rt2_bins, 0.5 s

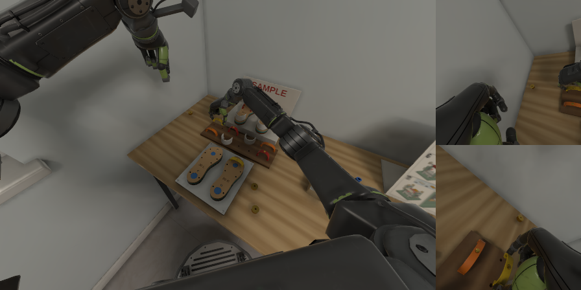R 670 -131 61, 0 -1 -100, 70 71 0, 34, tips 15 12 124, 15 78 125, 6 44 66, -10 41 59, -21 40 53. L 571 47 332, 0 0 -100, -100 0 0, 16, tips 17 -25 106, 17 -69 107, 6 -44 74, -10 -40 66, -21 -39 59. Base. Head -11 49. Camera 101 -16 533, 64 -13 -75, -20 -98 0

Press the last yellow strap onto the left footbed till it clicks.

0 43 151 145 128 128 128 204 128 128 128 128 128 128 128 129 127 127 129 127 128 129 127 128 128 128 128 128 128 212 128 128 128 128 128 128 128 128 128 128 128 128 128 128 128 128 128 128 128 128
